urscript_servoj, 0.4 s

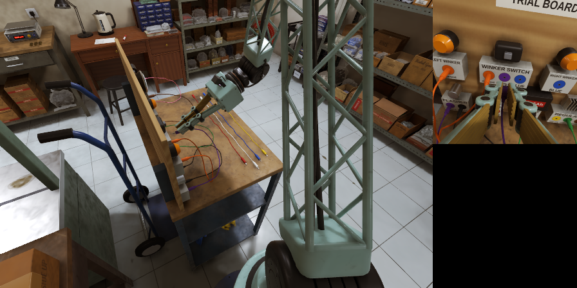R joints 25 38 121 57 70 20, 622 22 1073, 1 87 -50, 100 -1 0, 10. Torso joints 155. Camera 51 173 1585, 61 -31 -73, -46 -89 0
servoj([0.4295, 0.6668, 2.1065, 0.9956, 1.2240, 0.3556])
rq_move(240)
set_torso([0.155])

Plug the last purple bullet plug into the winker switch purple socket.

servoj([0.4113, 0.6708, 2.0859, 0.9607, 1.2420, 0.3629])
rq_move(255)
